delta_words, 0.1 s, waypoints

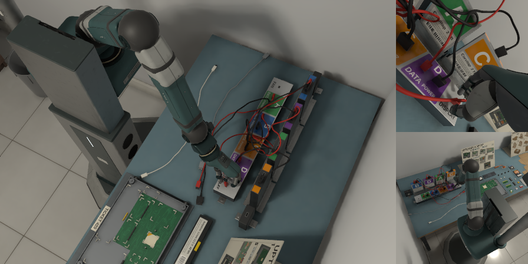R -8 1373 503, -9 97 -22, 88 -3 -48, 14, tips 15 26 124, 17 67 125, 6 44 69. Base. Camera 1431, -7 89 45, 100 7 0

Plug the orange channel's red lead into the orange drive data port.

R left 1 down 1 tipnear 1 tipright 1 close 7t500504500i498497500m500499505 B500500499
